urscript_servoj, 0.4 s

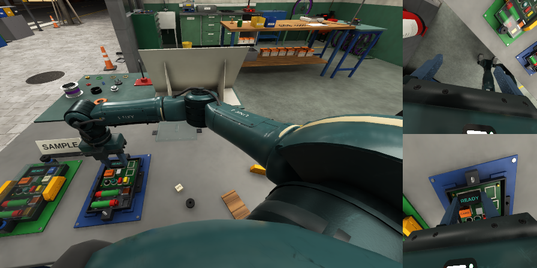R joints 78 6 -84 67 -103 89 91, 518 7 40, 0 0 -100, -50 -86 1, 45. L joints -24 119 26 97 116 -86 19, 421 416 237, 0 0 -100, 0 -100 0, 110. Torso joints 396. Base. Head -37 44. Camera 95 -49 477, 58 -43 -69, -60 -80 0
servoj([1.3584, 0.1102, -1.4742, 1.1721, -1.7914, 1.5614, 1.5813]) # right
rq_move(151) # right
servoj([-0.4206, 2.0818, 0.4505, 1.6942, 2.0292, -1.4953, 0.3256]) # left
rq_move(0) # left
set_torso([0.396])
set_base([0.000, 0.000, 0.0000])
set_head([-0.6401, 0.7679])

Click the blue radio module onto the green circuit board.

servoj([1.3597, 0.1107, -1.4737, 1.1731, -1.7905, 1.5625, 1.5817]) # right
rq_move(117) # right
set_base([0.000, 0.000, -0.0002])
